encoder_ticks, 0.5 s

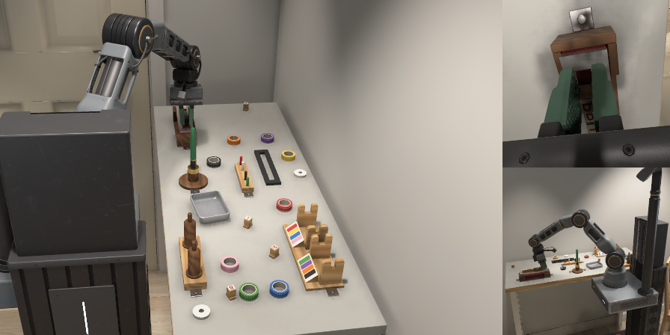R joints 29 35 88 -6 68 153, 470 -246 923, -21 0 -98, -2 100 1, 14. Torso joints 462. Base. Camera -1121 -161 1729, 84 -15 -52, -15 -99 5
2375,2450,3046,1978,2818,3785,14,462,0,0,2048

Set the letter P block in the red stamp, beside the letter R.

2373,2454,3049,1972,2812,3791,26,462,0,0,2048
